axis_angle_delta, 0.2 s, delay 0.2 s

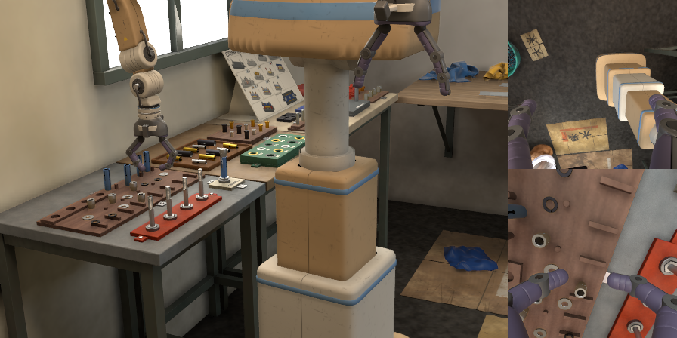R 11 -514 68, 0 1 -100, -33 94 1, 40, tips 0 -34 134, 0 23 131. L 293 284 415, 0 0 -100, 0 -100 0, 126, tips 0 75 146, 0 -74 147. Base. Camera 1383 713 641, -79 -53 -30, -54 84 -3

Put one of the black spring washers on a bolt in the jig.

right position: -7.2 -5.6 -2.6; rotation: -0.01 -0.05 1.00 7.1; gripper: 2.9; thumb: 0.0 1.1 -0.4; index: 0.0 -0.2 0.0
left position: 0.0 0.0 0.0; rotation: -0.24 -0.96 0.11 0.1
base: 0.0 0.0 0.0
